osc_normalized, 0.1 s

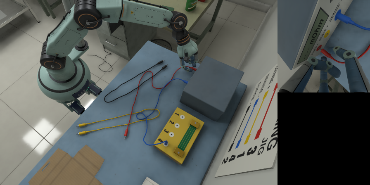R 607 351 52, 53 -1 -85, -85 2 -53, 29, tips 0 28 101, 17 10 147, -17 10 147. Base. Camera 723 -209 744, -33 37 -87, 81 58 -6

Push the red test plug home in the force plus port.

[-0.027, -0.006, -0.009, 0.014, -0.068, 0.014, 0.60, 0.000, 0.001, 0.006, 0.000, 0.000, 0.000, 0.000, 0.000, 0.000, 0.000, 0.000, 0.000]
